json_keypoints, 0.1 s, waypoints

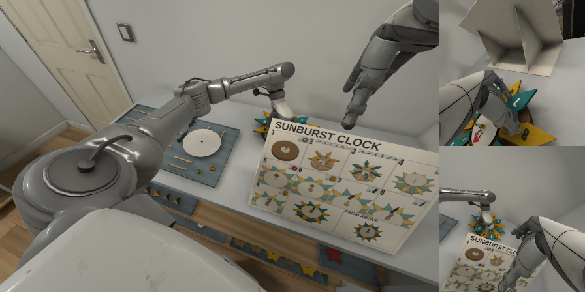R 450 1 1241, 0 0 -100, 100 0 0, 104, tips 9 -10 133, 25 112 135, 7 113 135, -11 113 131. L 680 143 904, -10 4 -99, 36 93 0, 17, tips 16 -28 122, 17 -74 123, 7 -48 70, -11 -46 61. Base. Head 35 48. Camera 121 46 1399, 54 38 -75, 57 -82 0
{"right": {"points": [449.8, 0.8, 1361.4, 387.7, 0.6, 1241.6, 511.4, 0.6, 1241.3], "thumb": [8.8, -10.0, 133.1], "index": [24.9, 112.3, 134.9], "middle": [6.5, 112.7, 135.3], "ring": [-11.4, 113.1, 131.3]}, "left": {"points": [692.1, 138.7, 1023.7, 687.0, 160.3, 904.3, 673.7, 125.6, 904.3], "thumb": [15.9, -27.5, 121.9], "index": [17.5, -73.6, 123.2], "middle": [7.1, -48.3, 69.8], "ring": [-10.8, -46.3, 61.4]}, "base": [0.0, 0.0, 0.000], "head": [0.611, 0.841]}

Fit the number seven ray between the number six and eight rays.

{"right": {"points": [449.5, 1.0, 1361.6, 387.5, 0.8, 1241.7, 511.2, 0.9, 1241.5], "thumb": [8.8, -9.9, 133.1], "index": [24.9, 112.2, 134.9], "ring": [-11.4, 113.0, 131.4]}, "left": {"points": [692.5, 138.9, 1023.2, 684.8, 153.6, 903.9, 676.9, 132.7, 903.9], "thumb": [15.8, -30.8, 121.1], "index": [17.7, -69.1, 122.0], "ring": [-10.8, -45.5, 61.7]}, "head": [0.613, 0.841]}
